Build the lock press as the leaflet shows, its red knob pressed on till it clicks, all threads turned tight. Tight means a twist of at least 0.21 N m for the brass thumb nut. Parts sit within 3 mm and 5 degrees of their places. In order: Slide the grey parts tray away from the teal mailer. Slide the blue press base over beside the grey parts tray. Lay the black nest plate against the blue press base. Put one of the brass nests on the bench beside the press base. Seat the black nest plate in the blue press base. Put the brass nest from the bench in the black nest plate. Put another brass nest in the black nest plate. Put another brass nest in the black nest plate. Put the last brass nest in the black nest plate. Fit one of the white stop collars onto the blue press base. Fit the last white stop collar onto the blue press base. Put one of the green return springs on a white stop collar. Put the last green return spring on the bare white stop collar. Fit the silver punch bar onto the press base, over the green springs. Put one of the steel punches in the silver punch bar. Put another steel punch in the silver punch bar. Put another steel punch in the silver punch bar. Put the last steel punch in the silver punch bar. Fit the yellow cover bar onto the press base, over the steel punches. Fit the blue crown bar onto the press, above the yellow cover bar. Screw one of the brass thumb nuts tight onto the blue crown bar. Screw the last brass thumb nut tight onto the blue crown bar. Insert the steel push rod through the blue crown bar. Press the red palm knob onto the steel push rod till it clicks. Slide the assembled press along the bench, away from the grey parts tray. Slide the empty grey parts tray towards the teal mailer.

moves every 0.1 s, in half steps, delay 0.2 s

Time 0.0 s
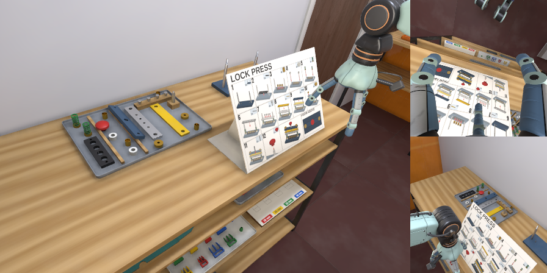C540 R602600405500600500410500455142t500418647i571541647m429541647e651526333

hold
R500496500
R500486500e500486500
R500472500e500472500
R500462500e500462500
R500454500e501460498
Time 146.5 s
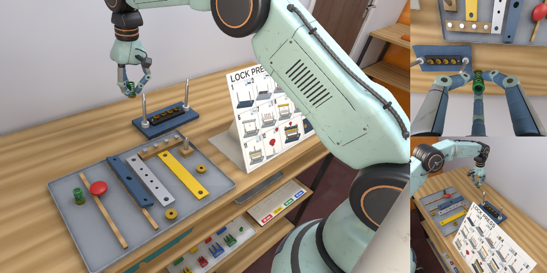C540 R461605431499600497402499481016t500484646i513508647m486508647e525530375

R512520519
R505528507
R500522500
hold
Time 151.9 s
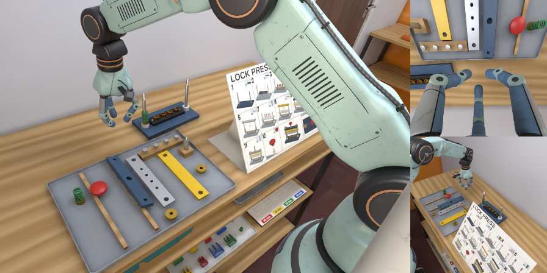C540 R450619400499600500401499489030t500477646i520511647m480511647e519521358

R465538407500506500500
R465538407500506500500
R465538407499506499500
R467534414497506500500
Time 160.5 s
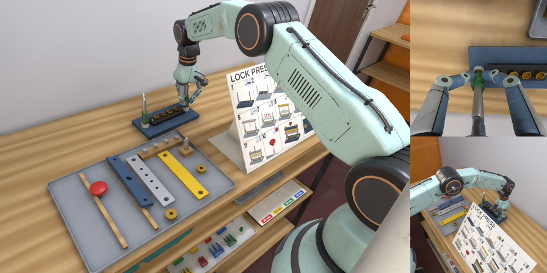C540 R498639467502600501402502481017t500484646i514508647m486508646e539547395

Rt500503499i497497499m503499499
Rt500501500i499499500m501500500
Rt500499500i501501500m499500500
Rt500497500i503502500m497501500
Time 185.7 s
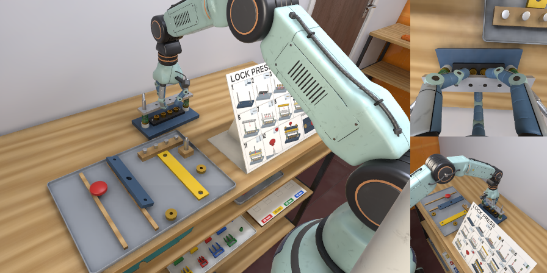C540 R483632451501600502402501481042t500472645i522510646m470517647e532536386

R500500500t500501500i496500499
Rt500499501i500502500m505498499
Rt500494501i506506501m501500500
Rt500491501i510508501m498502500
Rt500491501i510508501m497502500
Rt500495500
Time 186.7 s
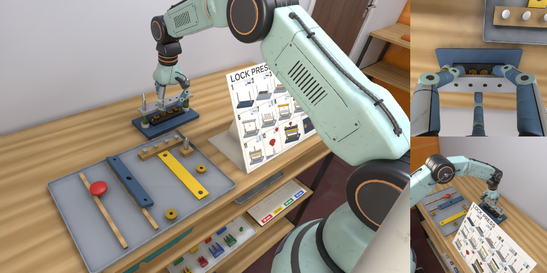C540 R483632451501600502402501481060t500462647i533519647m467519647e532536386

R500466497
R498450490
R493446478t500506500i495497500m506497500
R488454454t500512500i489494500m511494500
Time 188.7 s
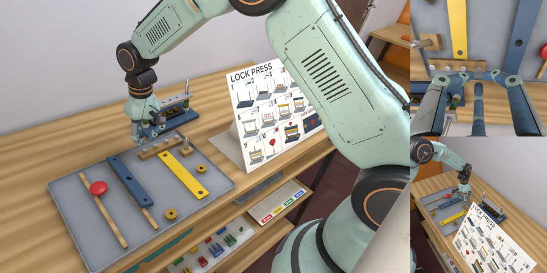C540 R470633404500600501402500481022t500481647i516510646m484509646e526517363

R500514500
R500528500499500501500
R500540500
R500544500
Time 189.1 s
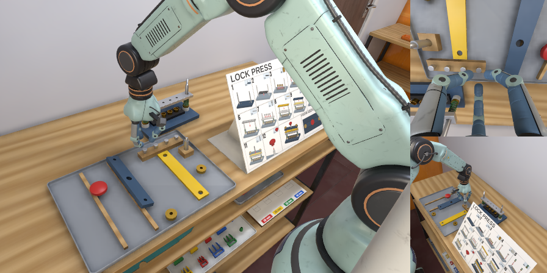C540 R470636404500600500402500480024t500480646i517510647m483510647e526519364

R500538500
R500524500
R500510500
R500504500
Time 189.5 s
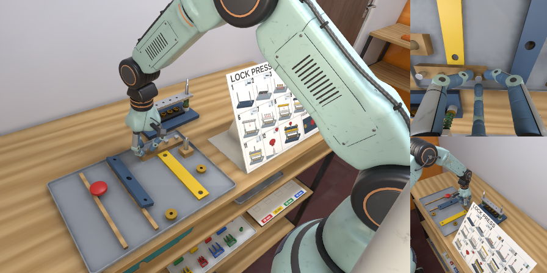C540 R470644404500600500402500480024t500480646i517510647m483510647e523523366

hold
Rt500505500i496497500m505497500
hold
Rt500505500i495497500m505497500
Rt500505500i495497499m505497499
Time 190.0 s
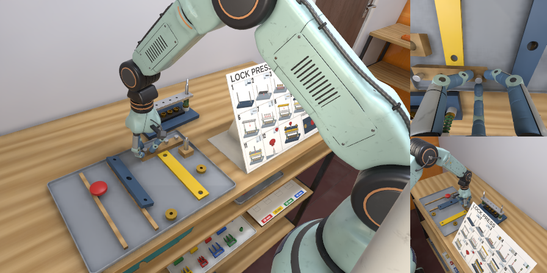C540 R470644404500600500402500481020t500483646i516509647m485509647e523523366

Rt500505500i495497499m505497499
Rt500501500i499499499m502499499
Rt500503498i495497497m506497497
Rt500504497i494497496m506496496
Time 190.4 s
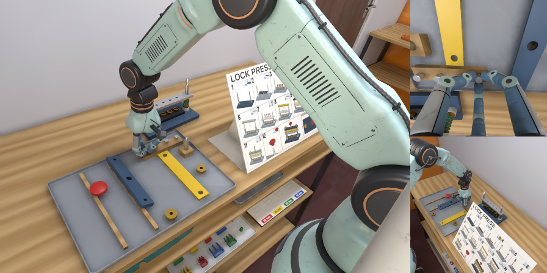C540 R470644404500600500402500481011t500487647i512507647m489507647e523523366

Ri494497497
hold
hold
R500482500
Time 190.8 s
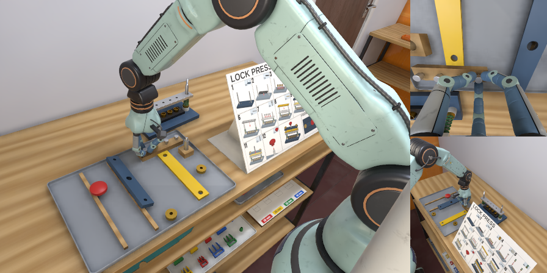C540 R470644404500600500402500481010t500487646i512506646m489506646e523523366

R500460500
R500434503
R500418508
R501410525
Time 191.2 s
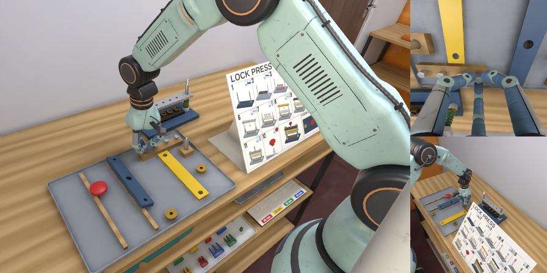C540 R470639404500600500402500481010t500487646i512506646m489506646e526519364

R505412545
R508428566
R507446582
R506466592
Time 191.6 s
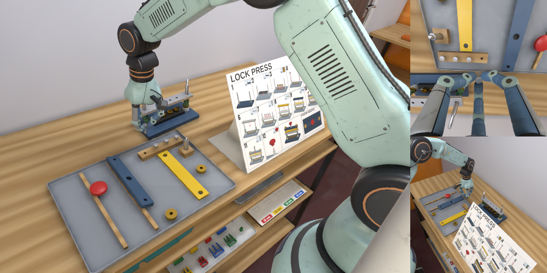C540 R471619412499600500402499481010t500487646i512506646m489506646e531514365

R508480599499500499500
R509494597
R508504593
R505522572
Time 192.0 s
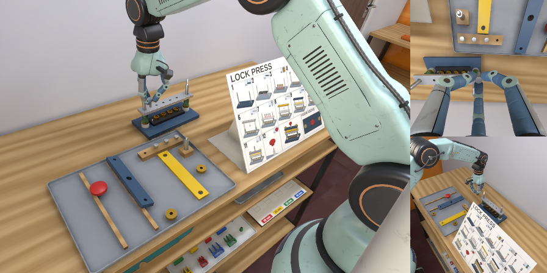C540 R472612432500600499402500481010t500487646i512506646m489506646e531524375

R503538548
R501546525
R500542508
R500524500
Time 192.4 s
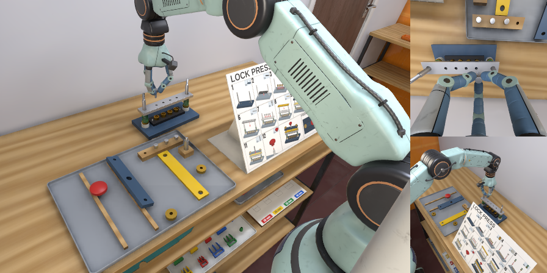C540 R474618446500600498402500481010t500487646i512506646m489506646e529535383

hold
R499500499
hold
hold
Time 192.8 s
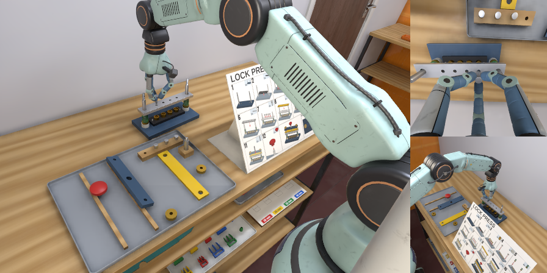C540 R474623446500600499402500481010t500487646i512506646m489506646e529536383

hold
R500500500499500499500
R500502500
R499504501497498497500
hold
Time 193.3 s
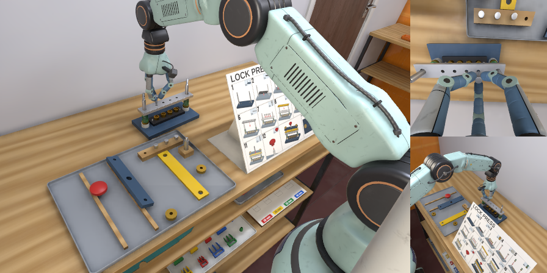C540 R474623446501600498402500481010t500487646i512506646m489506646e529537383

R500504500499500499500
R500508500
R500512500
R500516500
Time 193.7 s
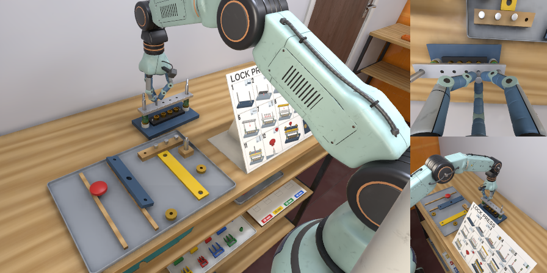C540 R474624446502600497402501480010t500487646i512506646m489506646e528539384

R500520500
R500522500i496497498m505497498
R500516500
hold
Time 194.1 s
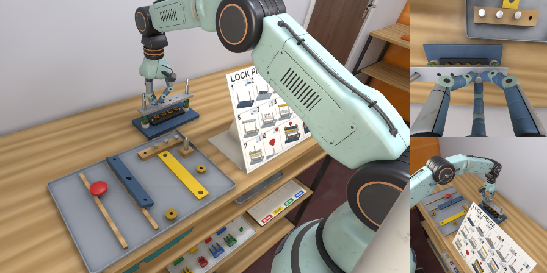C540 R474628446502600497402501480010t500487646i512506646m489506646e527541384

hold
Rt500503498i496498498m503498498
Rt500501499i499499499m501499499
Rt500499500i501501500m499501500
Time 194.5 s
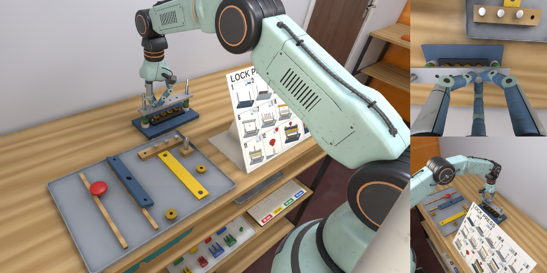C540 R474628446502600497402501480010t500487646i512506646m489506646e527541385

Rt500497500i503502500m497502500
hold
Ri501501500
R500498500
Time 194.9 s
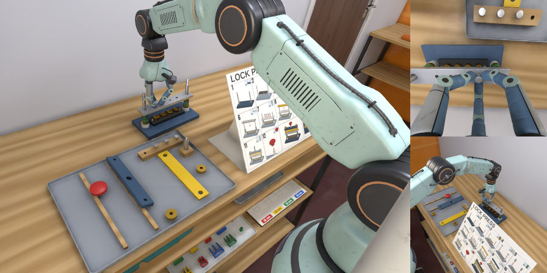C540 R474629446502600497402501480015t500484646i514508646m488507646e527541385

R500482500m499501501
R500464497m498501501
R502448483
R504442466t500497500i503502500m496502500
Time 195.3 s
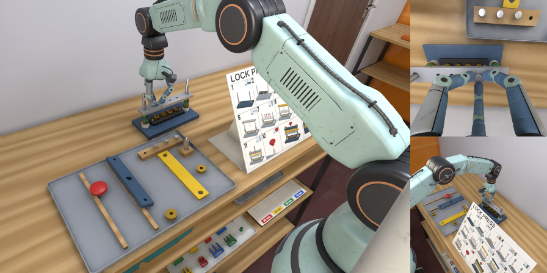C540 R474625446502600497402501480017t500483646i515508646m486508646e528539384

R507450442501500501500
R509462419t500497501
R511480405501500501500
R512498403501500501500
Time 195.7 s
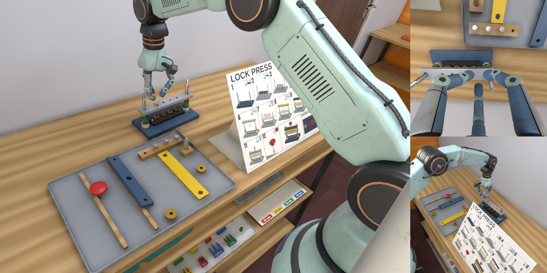C540 R475614434501600498402501480023t500481646i517509646m483510646e531523375

R510522415501500501500
R508544429
R506564449
R503572467500500500500
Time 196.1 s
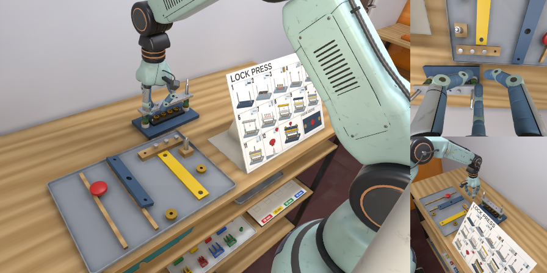C540 R477619415500600500402500480025t500480647i518510646m483510646e534512365

R502566483
R501546493
R501524499
R500508500
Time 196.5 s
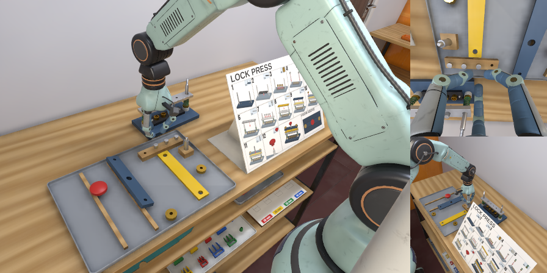C540 R477632410500600500402500480025t500480647i518510646m482510646e531515366

hold
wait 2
R500514500
R500528500
R500540500
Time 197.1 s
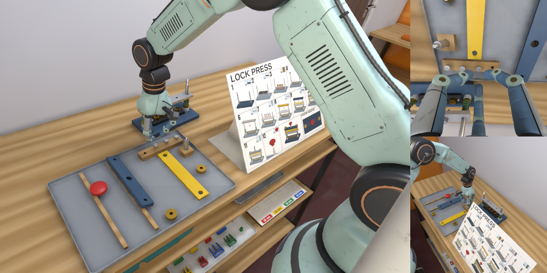C540 R477633410500600500402500480025t500480647i518510646m482510646e530516367

R499544501501500499500
R500536500
R500524500
R500512500
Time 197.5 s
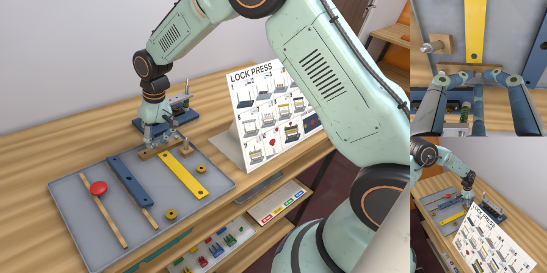C540 R477642410501600500402501480025t500480647i518510646m482510646e527521369

hold
hold
Rt500506500i496498500m504498500
hold
Rt500506499i496498500m504498500
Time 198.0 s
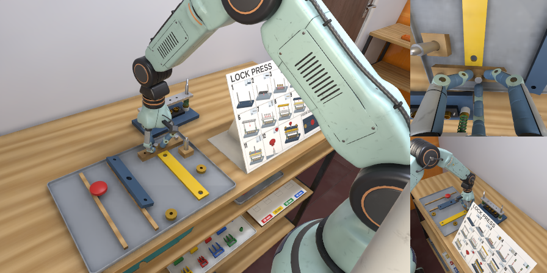C540 R477644410500600500402501480024t500480647i518510646m483510646e527522369

Rt500506500i496498500m504497500
Rt500505500i496498500m504497500
Rt500505500i496498500m504497500
Rt500502499i498499499m503499499
